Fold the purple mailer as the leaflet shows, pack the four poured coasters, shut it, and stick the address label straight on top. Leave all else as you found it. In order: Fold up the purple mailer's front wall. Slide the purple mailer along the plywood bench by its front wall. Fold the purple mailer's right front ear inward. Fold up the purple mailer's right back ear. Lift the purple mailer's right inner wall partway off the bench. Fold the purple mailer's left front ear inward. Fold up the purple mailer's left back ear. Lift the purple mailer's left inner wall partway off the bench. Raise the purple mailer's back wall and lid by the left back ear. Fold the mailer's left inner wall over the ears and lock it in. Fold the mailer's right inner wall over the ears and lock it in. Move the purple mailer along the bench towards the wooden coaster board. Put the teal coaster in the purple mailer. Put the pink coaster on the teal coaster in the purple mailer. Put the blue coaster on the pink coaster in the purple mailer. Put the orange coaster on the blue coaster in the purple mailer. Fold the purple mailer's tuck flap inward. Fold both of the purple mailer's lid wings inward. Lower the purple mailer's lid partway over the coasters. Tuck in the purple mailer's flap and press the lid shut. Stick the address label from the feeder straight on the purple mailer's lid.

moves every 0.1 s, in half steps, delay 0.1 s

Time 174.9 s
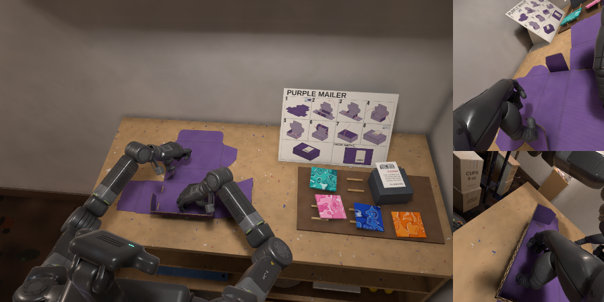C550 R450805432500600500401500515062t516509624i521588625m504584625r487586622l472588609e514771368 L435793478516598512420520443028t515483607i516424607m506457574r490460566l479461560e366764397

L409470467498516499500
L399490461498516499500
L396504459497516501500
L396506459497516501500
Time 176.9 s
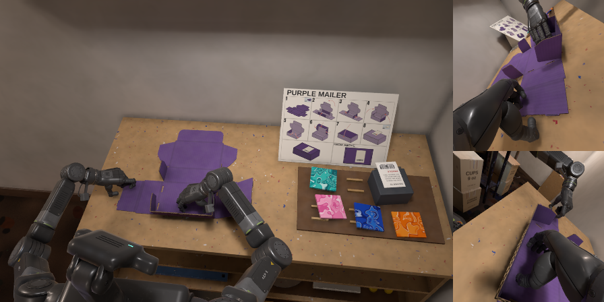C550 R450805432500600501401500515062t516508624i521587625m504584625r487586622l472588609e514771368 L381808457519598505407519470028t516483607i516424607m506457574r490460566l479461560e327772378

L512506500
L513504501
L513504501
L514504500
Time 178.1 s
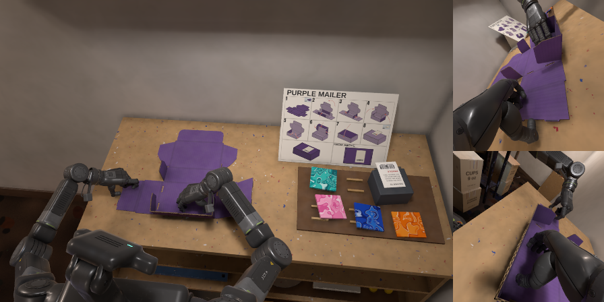C550 R450805432500600501401500515062t516508624i521587625m504584625r487586622l472588609e514771368 L383807457518598506406519471030t514485608i516424607m506457574r490460566l479461560e328772378

L514478500
L517476499t504496498
L520474499t504496498
L524474499
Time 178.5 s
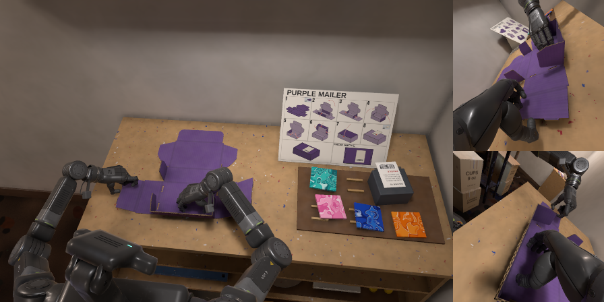C550 R450805432500600501401500515062t516508624i521587625m504584625r487586622l472588609e514771368 L384802457518598506406519471029t515484607i516424607m506457574r490460566l479461560e327771379

L527474499
L530476498
L530482498
L525490497t503498499
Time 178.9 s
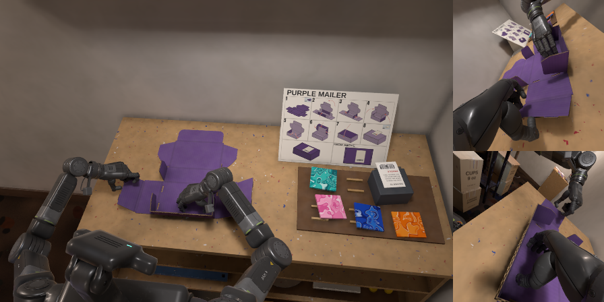C550 R450805432500600501401500515062t516508624i521587625m504584625r487586622l472588609e514771368 L387797457518598506406519471027t516482606i516424607m506457574r490460566l479461560e327770380

L520496499
L504502500
L479508503t502500500
L463520505t502501500
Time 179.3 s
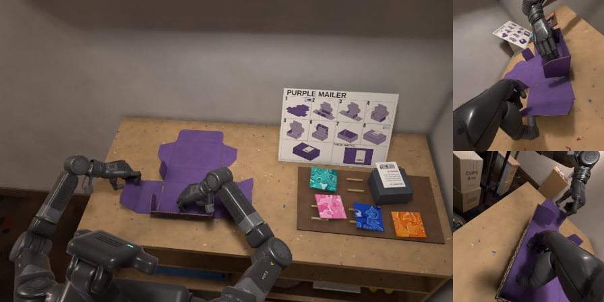C550 R450805432500600501401500515062t516508624i521587625m504584625r487586622l472588609e514771368 L388795457518598506406519471025t518480606i516424607m506457574r490460566l479461560e328769381

L460536507t499502501
L471540505t498502501
L488524504
Lt498501500
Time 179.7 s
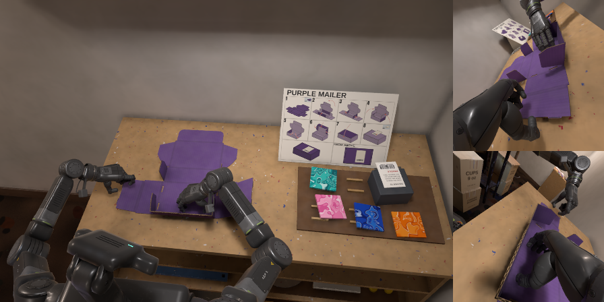C550 R450805432500600501401500515062t516508624i521588625m504584625r487586622l472588609e514771368 L381802457519598506406520471027t517482607i516424607m506457574r490460566l479461560e326770379

L503500502
hold
L502502501
L504514500
L506526502
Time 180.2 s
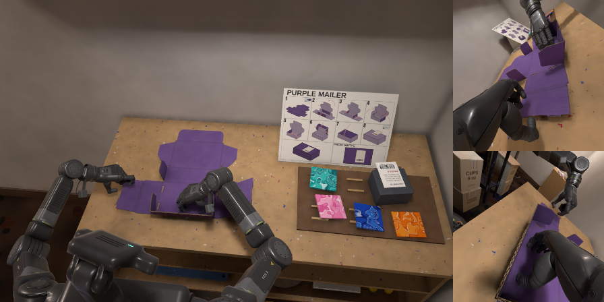C550 R450805432500600501401500515062t516508624i521587625m504584625r487586622l472588609e514771368 L381802457519598506406520471028t516483607i516424607m506457574r490460566l479461560e326771378

L508534503
L508532503
L517520499501500498500
L527504499503500492500
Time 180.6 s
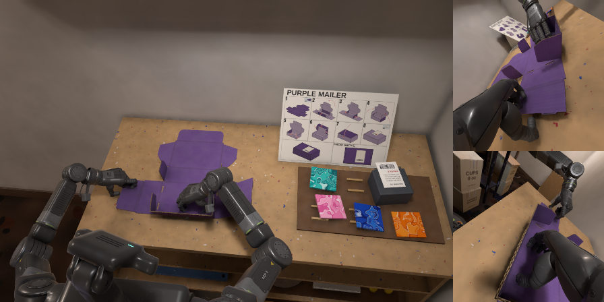C550 R450805432500600501401500515062t516508624i521587625m504584625r487586622l472588609e514771368 L382808457519598506407520471028t516483606i516424607m506457574r490460566l479461560e328773378

L531486496505500482500
L528472497508500472500
L524458496513500465500e494516480
L525450497512500463500
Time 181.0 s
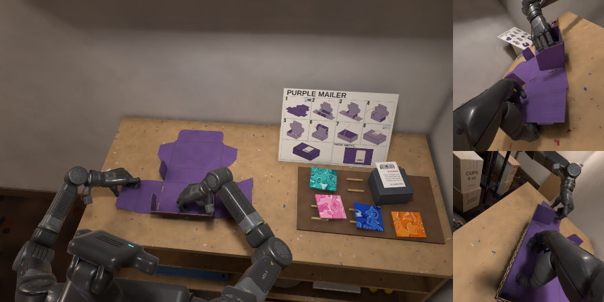C550 R450805432500600501401500515062t516508624i521587625m504584625r487586622l472588609e514771368 L388805457532594510410534472028t516483607i516424607m506457574r490460566l479461560e328776376

L534446496511500464500
L544446495509500468500
L552440493506500480500t501500500
L555430495
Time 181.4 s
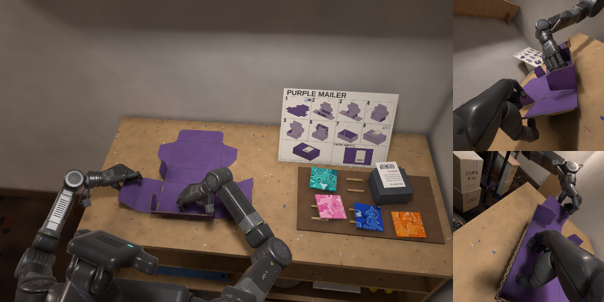C550 R450805432500600501401500515062t516508624i521587625m504584625r487586622l472588609e514771368 L395793455553583517421556475028t516483607i516424607m506457574r490460566l479461560e329779372

L560428496501500498500
L560434496
L522448500498500503500
L477460506497500508500t501498499
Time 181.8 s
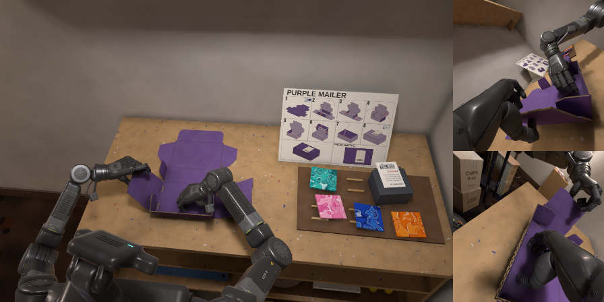C550 R450805432500600501401500515062t516508624i521587625m504584625r487586622l472588609e514771368 L406780454554582518422557476030t516485608i516424607m506457574r490460566l479461560e331778375

L449476510493500515500
L446484510493500519500
L450488511491500525500
L453492510493500526500
